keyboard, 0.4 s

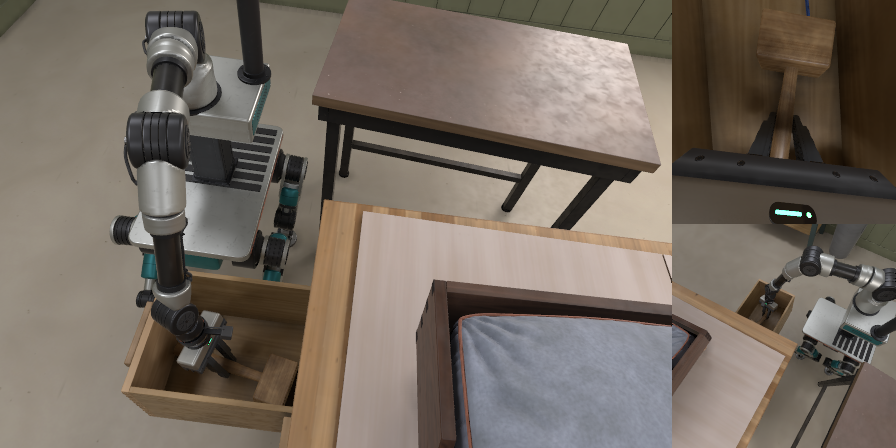R -191 1141 353, 28 96 -9, -30 0 -95, 30. Camera 1171, 6 82 57, 100 -7 0

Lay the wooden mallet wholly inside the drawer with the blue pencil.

> d29 r76 s9 q1 l1 x30
